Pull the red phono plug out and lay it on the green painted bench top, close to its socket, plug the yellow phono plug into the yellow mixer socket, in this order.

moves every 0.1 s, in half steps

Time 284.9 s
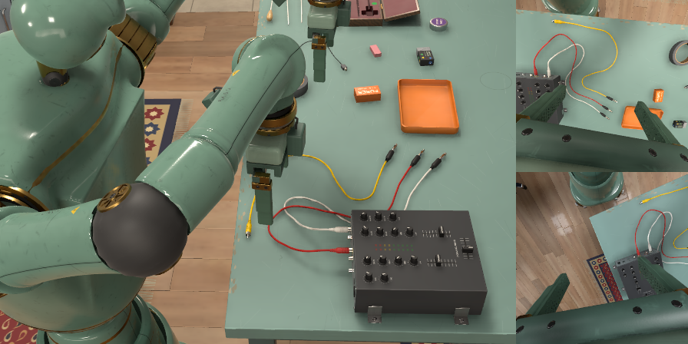C542 R494676425501600501520499598110e462623361 L519683522500600500519500598110e468639572

hold
B499497502
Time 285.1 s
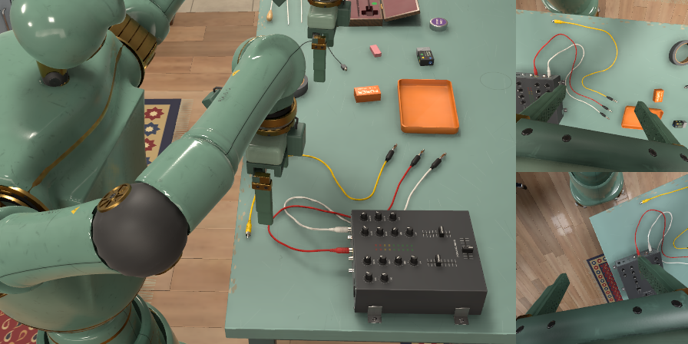C542 R494676425501600501520499598110e462623361 L519683522500600500519500598110e468639572

B497490509
L498498498 B493481517
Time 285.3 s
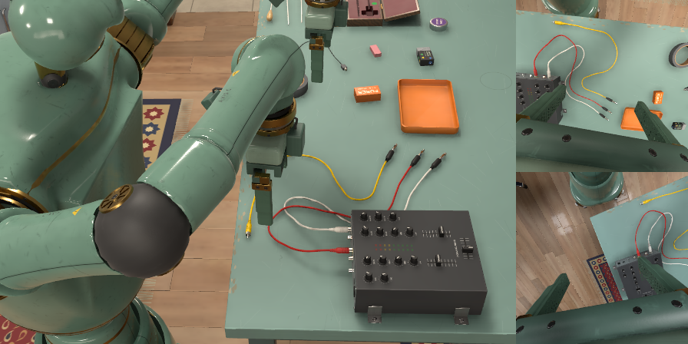C542 R493676425500600500518500598110e462623360 L516683522500600500518500598110e466639571

B490472525
R495498497 L495496497 B488464533
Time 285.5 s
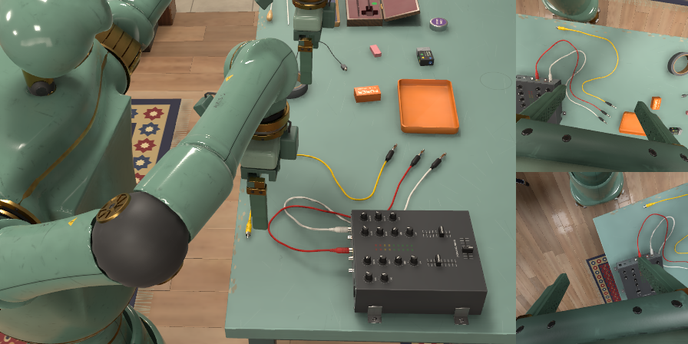C542 R491676423500600501514499599110e462623358 L510683520500600500514500599110e459639569

B486457539
B485452543
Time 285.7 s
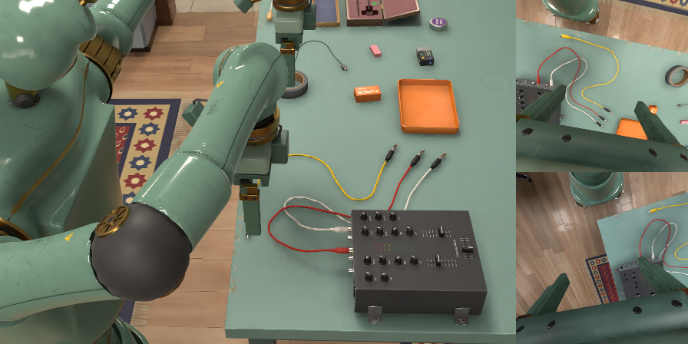C542 R488676420500600501508499600110e463623354 L501683519500600500508500600110e448639564

B484449546
B484448547
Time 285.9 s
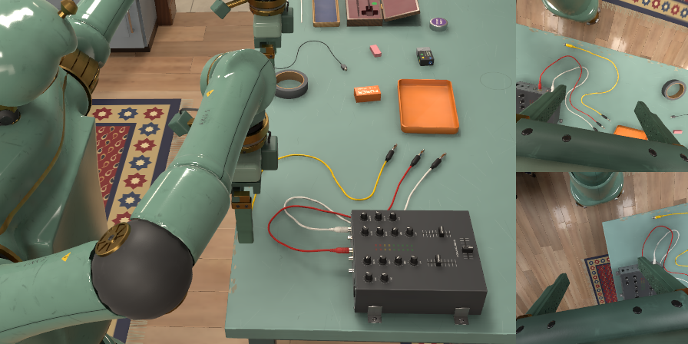C542 R484676416500600501501499600110e464623349 L490683516500600500501500600110e435639558

B484449545
B485452543
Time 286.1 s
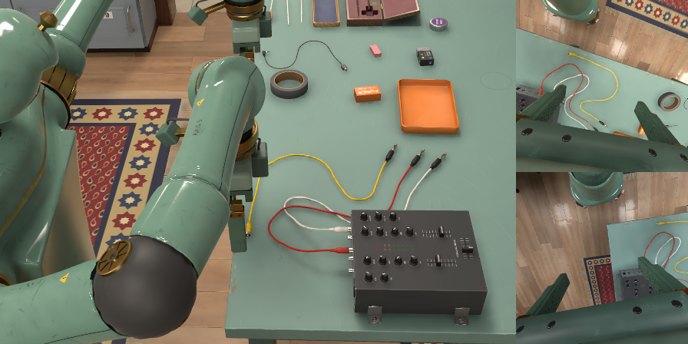C542 R481676413500600501495499600110e465623344 L481683512500600500494500600110e423639550

B486458538
B488465531
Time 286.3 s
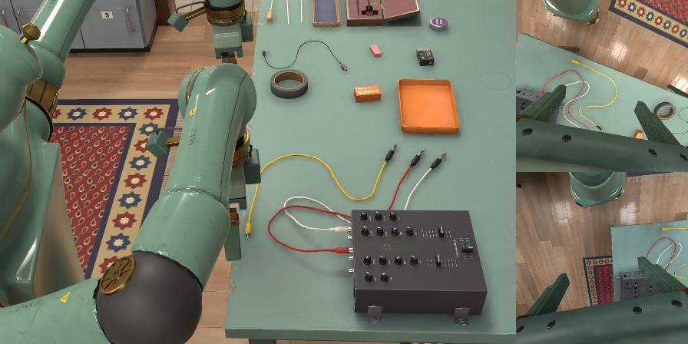C542 R478676409500600501489499599110e467623340 L473683508500600500489500599110e412639543

B491474523
B494483516
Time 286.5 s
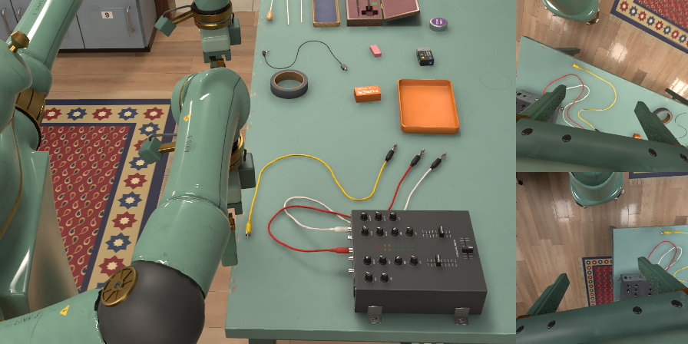C542 R477676408500600501487499599110e468623337 L469683507500600500487500599110e406639538

hold
hold
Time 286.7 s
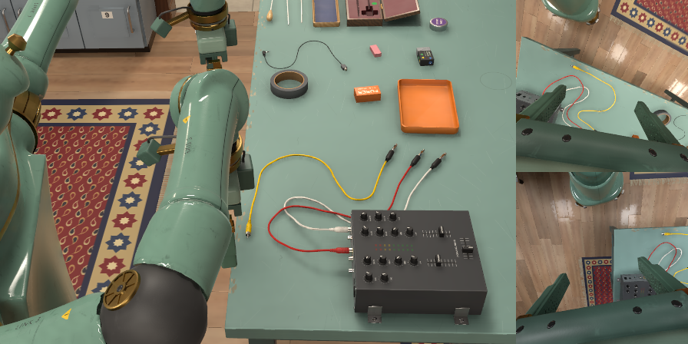C542 R477676407500600501486499599110e468623336 L468683506500600500485500599110e403639537

hold
hold
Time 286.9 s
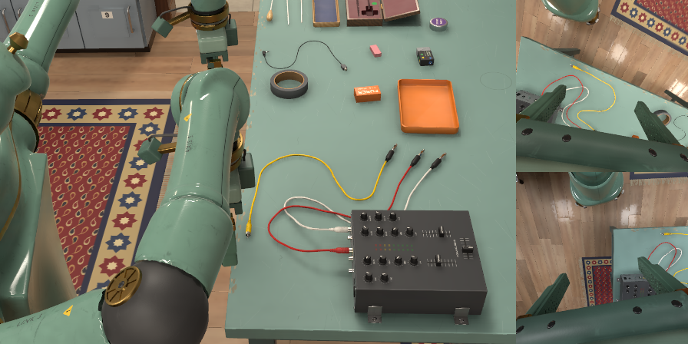C542 R477676408500600501486499599110e468623336 L468683507500600500485500599110e404639537

hold
hold
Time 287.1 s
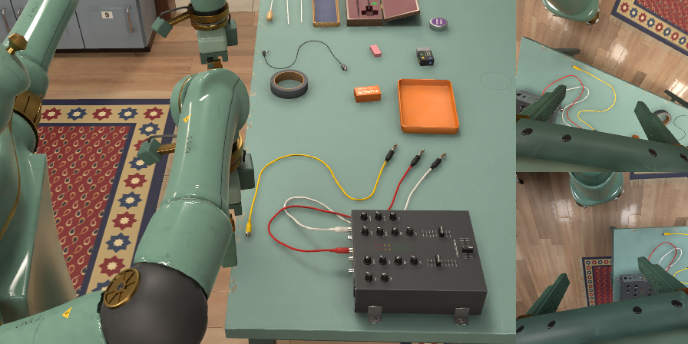C542 R477676407500600501486499599110e468623336 L468683506500600500485500599110e404639537

hold
L513508487500502496491
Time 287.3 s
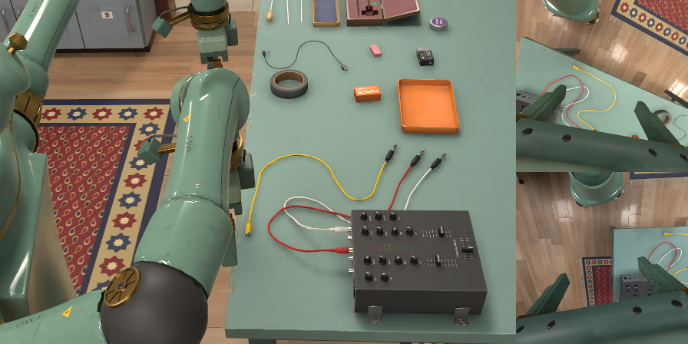C542 R477676407500600501486499599110e468623336 L468683506500600500485500599110e404639537

L530516469500504488473
L549524452501508482500
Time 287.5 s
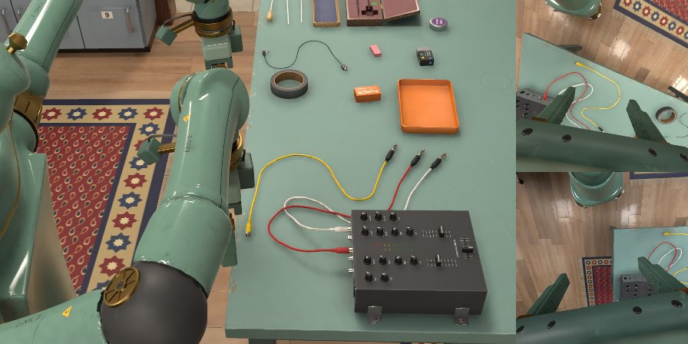C542 R477676407500600501486499599110e468623336 L472686502505600500487500599083e406639536

L561532441500510477480
L567536433500510472500
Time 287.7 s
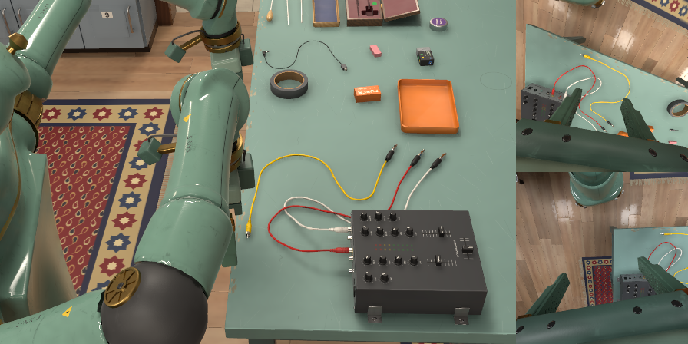C542 R477676407500600501486499599110e468623336 L479689496513599501491501600063e410640535

L569536430501510470481
L571536426501510470500
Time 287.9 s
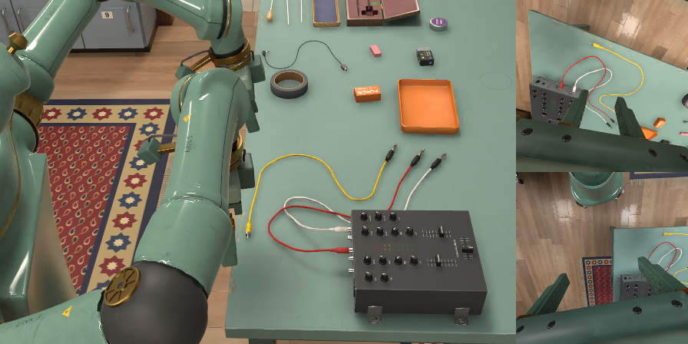C542 R477676407500600501486499599110e468623336 L487693489523597501494500600044e416640533

L572538426499510469494
L570540428498512471500
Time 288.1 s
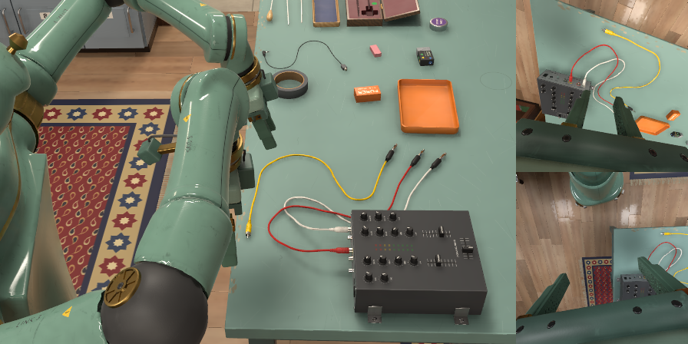C542 R477676407500600501486499599110e468623336 L494698481532595501498500600038e422641530

L567544430499510474500
L565552434499508478500
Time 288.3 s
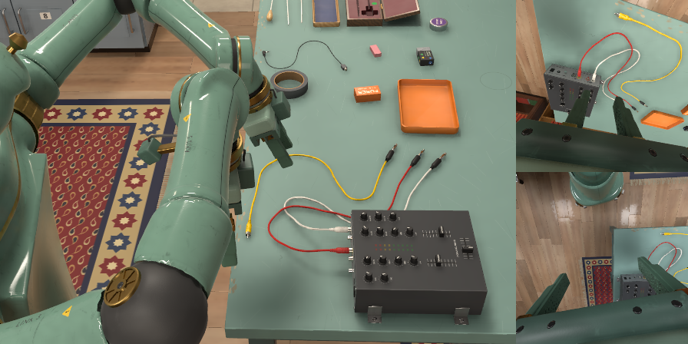C542 R477676407500600501486499599110e468623336 L502703474540592500501500600038e428644527

L560560438500506481500
L551568444499506486500e557532459
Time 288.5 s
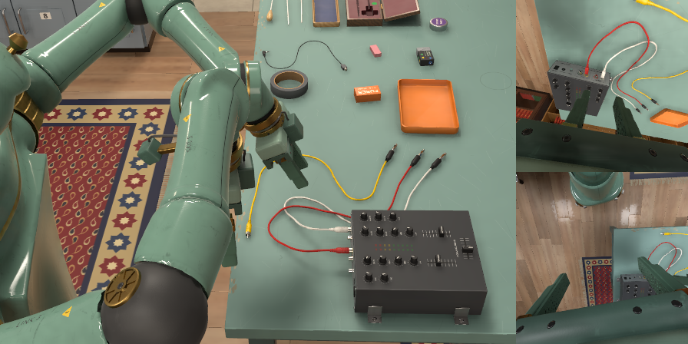C542 R477676407500600501486499599110e468623336 L507708470544590499503500600038e435647523

L543576451498504492497e552536459
L539578458500502496497
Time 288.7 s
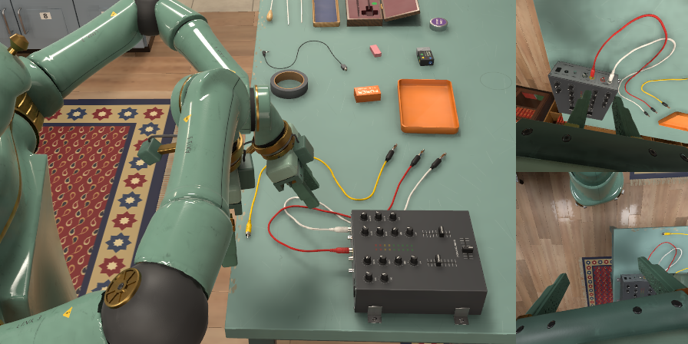C542 R477676407500600501486499599110e468623336 L511716465546589498504500600035e440650519

L534572462499500497500
L524556470
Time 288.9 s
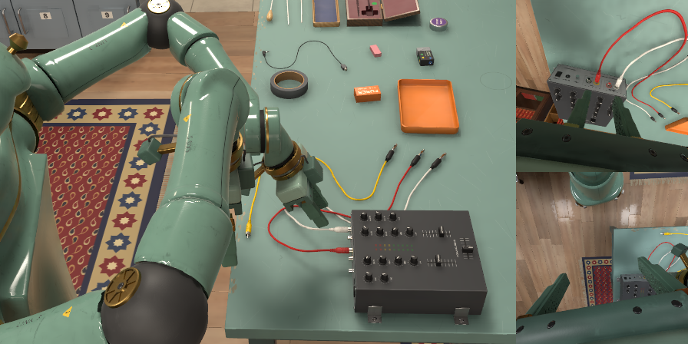C542 R477676407500600501486499599110e468623336 L516725460546589498504500600035e445655515

L517538480
L508520491
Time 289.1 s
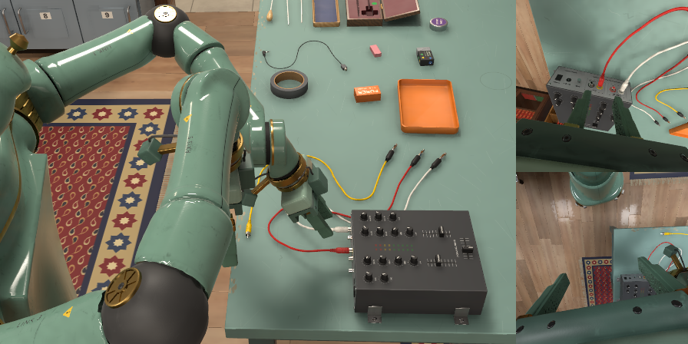C542 R477676407500600501486499599110e468623336 L517728458546589498504500600035e447658512

L502506497
hold
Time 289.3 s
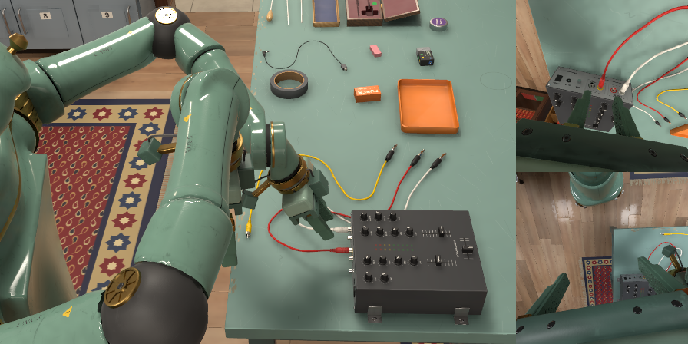C542 R477676407500600501486499599110e468623336 L518729458547588498504500600035e448658512

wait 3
L497498501
hold
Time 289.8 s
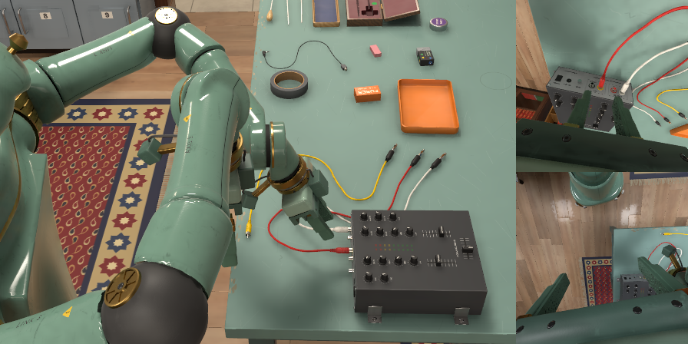C542 R477676407500600501486499599110e468623336 L518729458547588498504500600035e448658512

hold
hold
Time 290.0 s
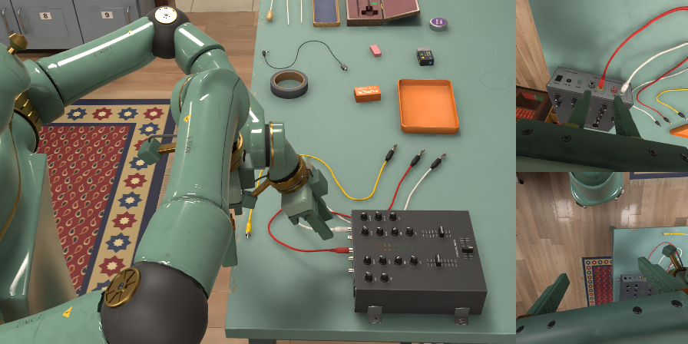C542 R477676407500600501486499599110e468623336 L517729458547588498504500600035e448658512

L514516496500500500492
L528536496500500500488
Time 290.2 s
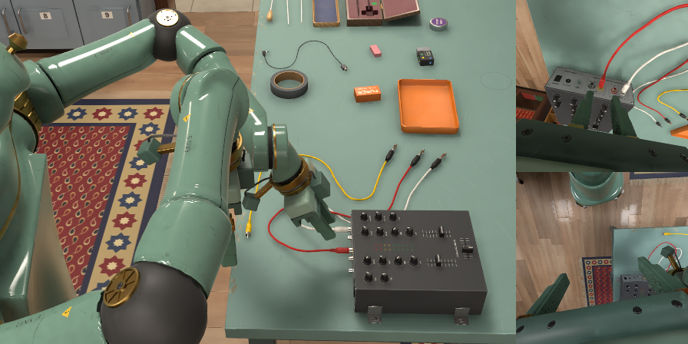C542 R477676407500600501486499599110e468623336 L519731458547588498504500600023e448659511

L531552495
L527556497
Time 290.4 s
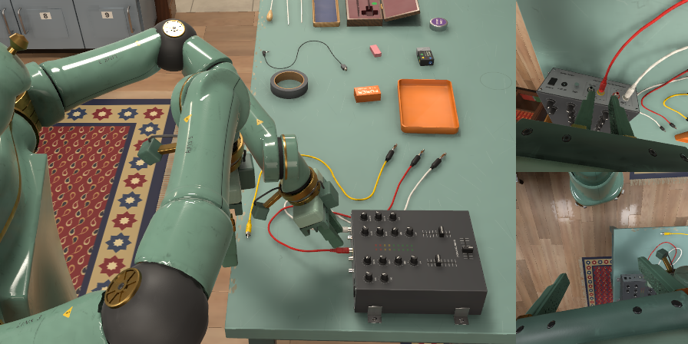C542 R477676407500600501486499599110e468623336 L522736458546589498504500600023e450663509

L515548497
L505536499
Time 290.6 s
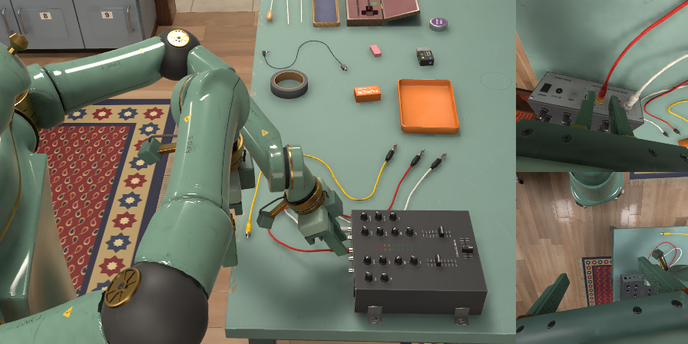C542 R477676407500600501486499599110e468623336 L524741458546589498504500600023e451666507

L499518497
L498506499
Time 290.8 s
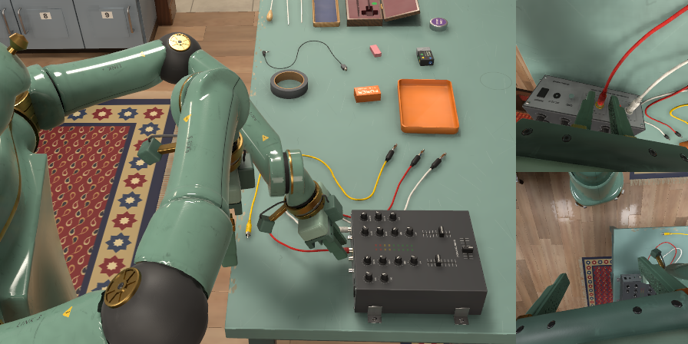C542 R477676407500600501486499599110e468623336 L524744457547588498504500600023e452668506

hold
L500500500500500500477
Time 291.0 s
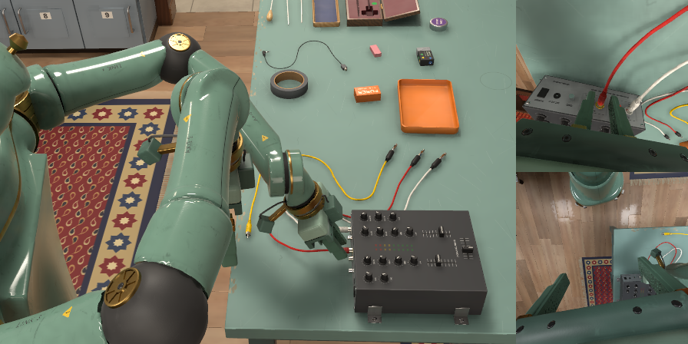C542 R477676407500600501486499599110e468623336 L524744457547588498504500600020e452668506

hold
hold
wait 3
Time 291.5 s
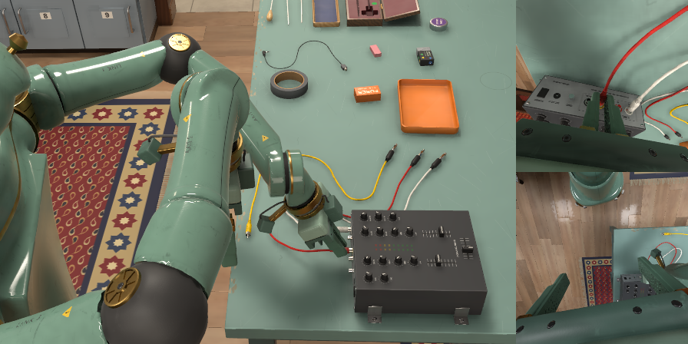C542 R477676407500600501486499599110e468623336 L524744457547588498504500600009e452668506

L488498500
L478498501e494490510
